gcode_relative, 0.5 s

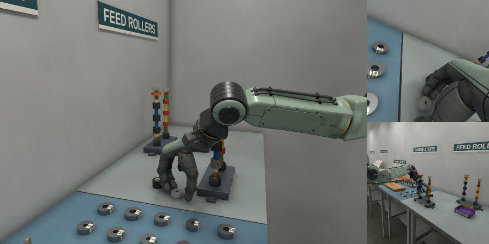R 676 -136 24, 0 0 -100, 61 -79 0, 46, tips 20 23 149, 31 89 150, 8 88 150, -13 49 80. Base. Camera 724 454 338, -9 -97 -23, -100 9 2

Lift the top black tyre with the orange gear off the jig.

G91 G1 X-0.1 Y0.1 Z28.6 A0.0 B0.0 C0.0 S44.6
M100 (thumb) -0.1 1.4 -0.1
